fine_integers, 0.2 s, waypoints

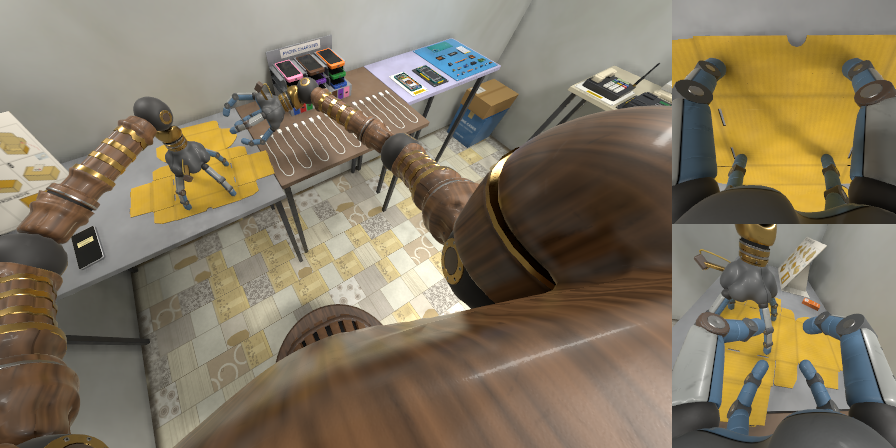R 872 -21 963, 10 96 -26, 87 -20 -44, 79, tips 0 -49 179, 50 0 179, 0 49 179, -50 0 179. L 791 161 838, 0 0 -100, -66 75 0, 195, tips 0 110 179, 110 0 179, 0 -110 179, -110 0 179. Base. Head -26 61. Camera 96 -30 1498, 43 -22 -88, -44 -90 0
87180,-2080,96336,-16794,-9159,-8303,7909,0,-4945,17886,4956,0,17877,4,4924,17890,-4963,3,17886,79113,16067,83757,-11086,29387,6,19540,0,11035,17858,11030,25,17858,7,-11000,17868,-11014,22,17865,0,0,0,-4601,10620

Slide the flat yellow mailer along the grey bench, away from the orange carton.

87148,-2019,96312,-16802,-9159,-8296,8008,0,-4987,17896,5012,0,17896,4,5024,17898,-5021,3,17898,79066,16026,83109,-11082,29367,79,19540,0,10971,17885,10983,0,17879,-1,-10982,17879,-10983,0,17879,6,10,0,-4600,10620
